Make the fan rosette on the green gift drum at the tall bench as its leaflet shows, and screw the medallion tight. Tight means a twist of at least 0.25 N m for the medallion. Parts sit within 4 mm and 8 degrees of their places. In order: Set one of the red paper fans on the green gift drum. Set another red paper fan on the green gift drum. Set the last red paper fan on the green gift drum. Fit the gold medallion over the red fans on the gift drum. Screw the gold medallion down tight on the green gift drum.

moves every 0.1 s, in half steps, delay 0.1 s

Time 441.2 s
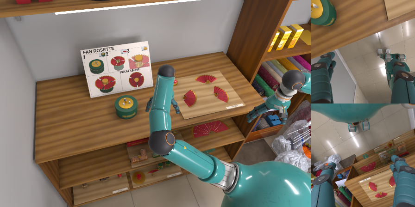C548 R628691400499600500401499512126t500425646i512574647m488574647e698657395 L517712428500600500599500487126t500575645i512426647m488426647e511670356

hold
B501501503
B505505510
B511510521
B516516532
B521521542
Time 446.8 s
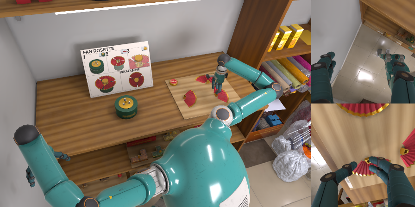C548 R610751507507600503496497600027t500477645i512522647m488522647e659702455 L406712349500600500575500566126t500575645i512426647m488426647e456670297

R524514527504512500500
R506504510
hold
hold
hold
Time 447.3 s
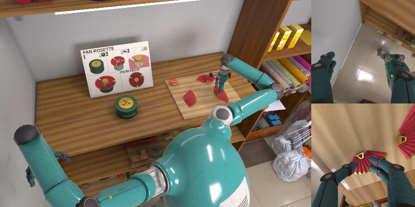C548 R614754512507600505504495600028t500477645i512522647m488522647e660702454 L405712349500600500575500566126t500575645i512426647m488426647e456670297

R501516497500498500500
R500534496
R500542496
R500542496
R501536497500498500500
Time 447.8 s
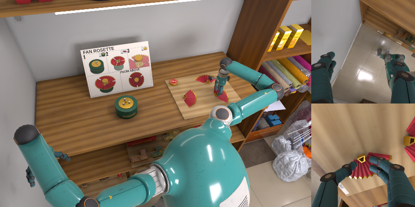C548 R615761511507600505503495600028t500477645i512522647m488522647e660702453 L406712349500600500575500566126t500575645i512426647m488426647e456670297

R500526500
R500512500
R500508500
Re502508499
hold
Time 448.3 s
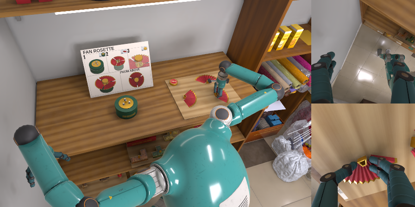C548 R615764510507600505502495600027t500477645i512522647m488522647e660702453 L405712349500600500575500566126t500575645i512426647m488426647e456670297

Rt500498501
Ri500501500
hold
Rt500498502
Rt500502501i500496500m500495500
R499508503t500503501i500495500
Rt500504501i500495500m500494500
Rt500504500i500495500m500494500
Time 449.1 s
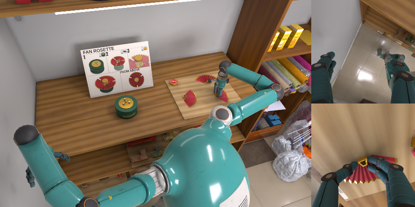C548 R615764510507600504502496600023t500479645i512519647m488518647e660702453 L405712349500600500575500566126t500575645i512426647m488426647e456670297

Rt500505500i500495500m500495500
Rt500505500i500495500m500494500
Ri500499500m500494500
Rt500505500m500494500
Rt500499500i500500499m500494499
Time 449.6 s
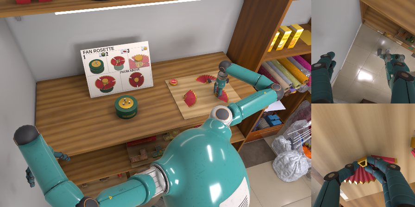C548 R614764510507600504502495600012t500483645i512516647m488510647e660702453 L405712349500600500575500566126t500575645i512426647m488426647e456670297

Rt500501500i500497499m500498499
Rt500505498i500493498m500497498
Rt500509497i500491497m500495497
Rt500510496i500491497
R502506504t500509497
R501504502
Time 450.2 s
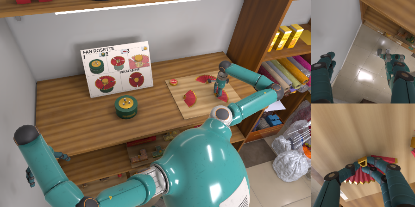C548 R614765511507600505502495600006t500486644i512515646m488502644e660702453 L405712349500600500575500566126t500575645i512426647m488426647e456670297

R501500502i500491497
R501498502
R501492502
R498484501t500504499i500493498m500501501
R493464499500502500500t500501500i500495499m500503502
R481446495m500502501
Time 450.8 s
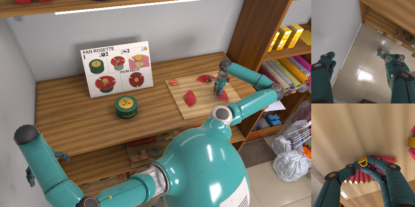C548 R614762511507600505502495600006t500485645i512515647m488503644e660702453 L406712349500600500575500566126t500575645i512426647m488426647e456670297

R444444484500506500500t500502499m500502500
R406454472498510501500t500504499i500494498m500501500e468492554
R385466467498512501500e453488571
R378474466498512501500e443484577
R377478464498512501500
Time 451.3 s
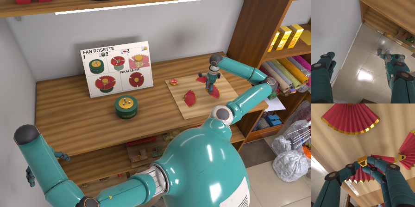C548 R593750505507600504510495599008t500485645i512515647m488505645e654700463 L406712349500600500575500566126t500575645i512426647m488426647e456670297

R377478464498512501500m500499500
R378478466498512501500
R377478464498514501500
R377478464500514500500
R378478466501512502500
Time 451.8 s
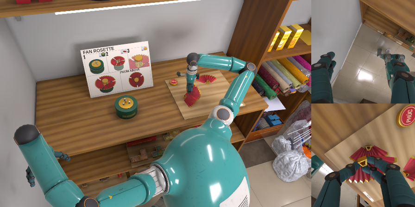C548 R559744496507600502521496598007t500485645i512515647m488504645e632693484 L406712349500600500575500566126t500575645i512426647m488426647e456670297

R378478466499512503500e381472538
R377478464499512503500e379470526
R377480464500512500500e375474517
R378484466500512500500e373480507
R375488465500514500500
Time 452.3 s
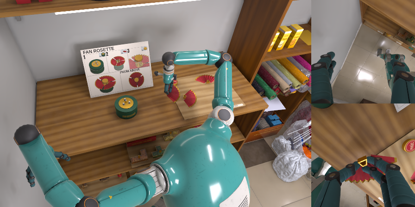C548 R526738488507600501532496595007t500485645i512515647m488504645e599687495 L406712349500600500575500566126t500575645i512426647m488426647e456670297

R374492463501514502500t500505498
R375498465501512502500t500506498i500493498m500499500
R375502465502512499500t500507497i500492497m500498499
R375506465502512499500t500507497i500491497m500497499e377500453
R380508465503512501500t500508497i500490497e384502444
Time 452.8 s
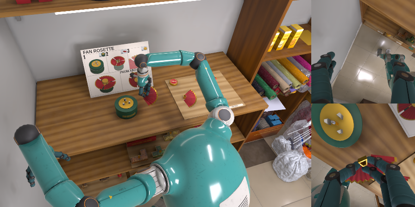C548 R492737479509600501544496590006t500486645i512515647m488503645e563685491 L406712349499600500575500566126t500575645i512426647m488426647e456670297

R402508471503510501500i500489496m500497499e407508447
R429506479503506501500t500508497e431510457
R462502492t500508497i500488496e464504476
Rt500507498i500489496m500500499
Rt500506498i500490496m500501500
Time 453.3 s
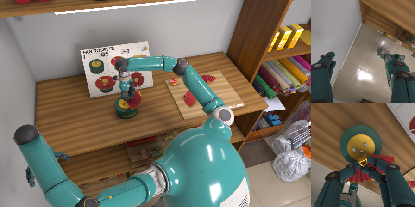C548 R472738474509600501549495587004t500486645i512515647m488501644e541686479 L405712349500600500575500566126t500575645i512426647m488426647e456670297

Rt500504499i500492497m500503501
R500500500t500503499m500503502
hold
Rt500503499i500493498
hold
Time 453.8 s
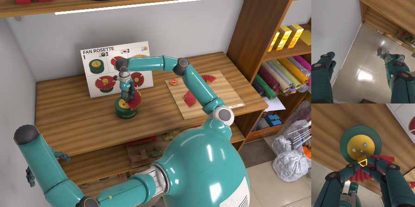C548 R472738474508600501549495587007t500485645i512515647m488504645e541686479 L405712349500600500575500566126t500575645i512426647m488426647e456670297

R500502500499502498500
R503516501500502496500
R505530502501504493500
R505532502
R503526501500502496500
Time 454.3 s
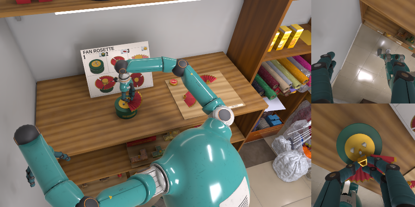C548 R473742474512599502551493586007t500485645i512515647m488504646e540688479 L405712349500600500575500566126t500575645i512426647m488426647e456670297

R500522500
R499518498
R500516500
R500516500
hold
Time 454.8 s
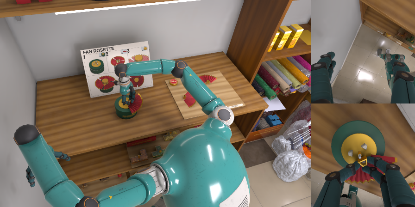C548 R473748474513599502551492586007t500485645i512515647m488504646e539691480 L406712349500600500575500566126t500575645i512426647m488426647e456670297

R500504500
R500502500t500504498i500492497m500499499
Rt500505498i500491497m500498499
R500500500t500506498i500490497m500497499
Rt500505499i500491497m500499500
Rt500504499i500492497
Rt500503499i500493497m500502500
Rt500502499i500494498m500501500
Rt500501500i500498500
R500500500t500499500i500501500
Rt500498500i500502500m500502500
Rt500496500i500503500m500503500
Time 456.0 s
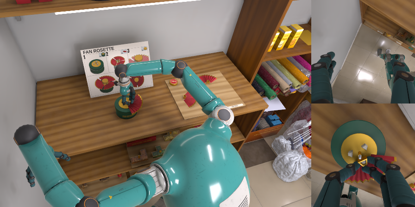C548 R473748474513599501551492586008t500485645i512517648m488503645e539691480 L406712349500600500575500566126t500575645i512426647m488426647e456670297

Rt500495500i500504500m500505500
Rt500491500i500505499m500514501
Rt500491500i500503499m500514501
Rt500492500i500501499m500511501
Rt500494501
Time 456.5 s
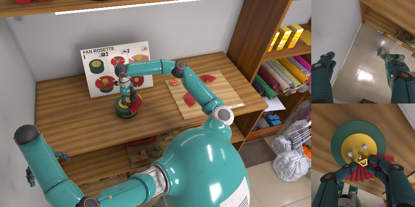C548 R473748474513599501551492586025t500476645i512521647m488517646e539691480 L406712349500600500575500566126t500575645i512426647m488426647e456670297

R500496500
R501476502t500500501
R507452506t500504500m500501501
R534442514499500503500t500502499i500499500
R566448525500500504500t500505498i500496499m500497499e574466537
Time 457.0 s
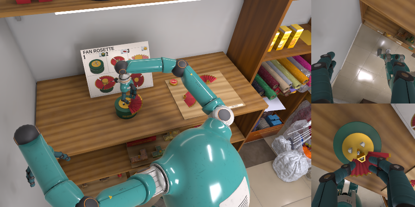C548 R474741475513599501551492586029t500475646i512521646m488521647e540689480 L405712349500600500575500566126t500575645i512426647m488426647e456670297

R592470536499500507500t500503500i500500501m500500499e606472552
R607494540499500507500t500503499i500498499m500498499e620490556
R614510542499498507500t500506499i500496499m500496499e625504552
R612514541498498505500t500500501i500501500m500501501e624508540
R612520541e619508527
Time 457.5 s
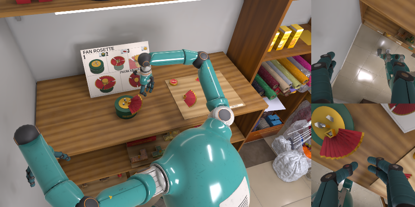C548 R501737484506600501550496586020t500480644i512517646m488518645e568684492 L406712349500600500575500566126t500575645i512426647m488426647e456670297

R609528539m500503501
R607534540t500499500
R605540539
R605542539i500501500
R605542539500500496500
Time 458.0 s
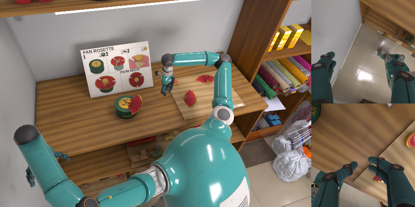C548 R530746494505600501551497586025t500478645i512520646m488520647e599689496 L405712349500600500575500566126t500575645i512426647m488426647e456670297

R604544537
R599542535500498496500
R579534530
R559524521
R531514511
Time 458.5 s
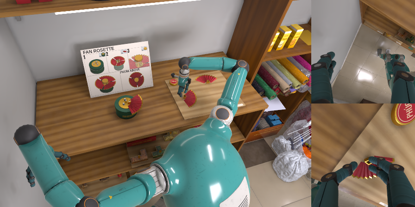C548 R556756503508600501550495587025t500478645i512521647m488520647e623694490 L406712349500600500575500566126t500575645i512426647m488426647e456670297

hold
hold
hold
hold
R510518503t500498500i500502500m500502500
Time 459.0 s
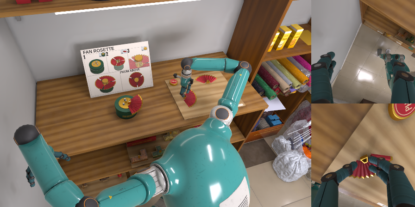C548 R558757503508600501550495587025t500478645i512521647m488520647e626695488 L405712349500600500575500566126t500575645i512426647m488426647e456670297

R517536504
R514538503t500499500i500501500
R504530500
R502518499
hold
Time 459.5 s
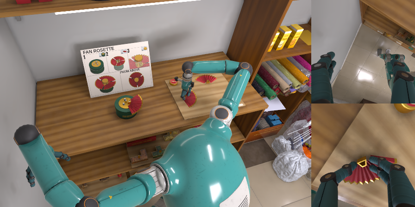C548 R560764504508600501550495587028t500477645i512522647m488522647e628696488 L406712349500600500575500566126t500575645i512426647m488426647e456670297

hold
Rt500498501
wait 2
Rt500503501i500495500m500495500
R503508501
R503508503t500504501i500495500m500495500
R503508503501500497500t500505500i500495500m500495500
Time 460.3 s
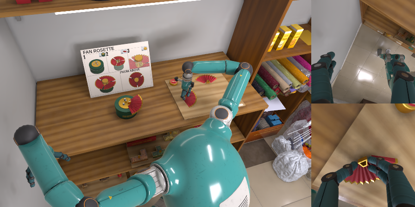C548 R560764503508600501550496587022t500479645i512519647m488518647e628696488 L405712349500600500575500566126t500575645i512426647m488426647e456670297

Rt500505500i500495500m500495500
Rt500506500i500499500m500495500
Rt500505500m500495500
Rt500505500i500501500m500495500
R503506503t500500499m500495500
